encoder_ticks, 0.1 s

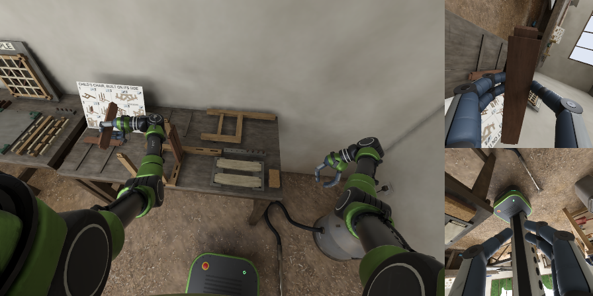R joints 29 38 44 40 -105 108, 535 -402 964, -47 23 -85, -53 -85 6, 18, tips 0 -18 146, 12 17 146, -12 17 146. L joints 16 29 58 -102 -89 -77, 572 604 1113, -12 88 -46, -25 42 87, 36, tips 0 25 144, 12 -27 146, -12 -28 146. Torso joints 775. Base. Head 8 55. Camera 107 10 1770, 56 8 -82, 14 -99 0
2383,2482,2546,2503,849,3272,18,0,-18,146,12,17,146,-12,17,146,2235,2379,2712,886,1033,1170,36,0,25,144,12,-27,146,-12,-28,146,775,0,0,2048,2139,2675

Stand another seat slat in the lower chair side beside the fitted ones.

2383,2483,2546,2503,849,3272,18,0,-18,146,12,17,146,-12,16,146,2181,2341,2777,825,1104,1085,21,0,-1,134,12,-5,139,-12,2,135,775,0,0,2048,2138,2675
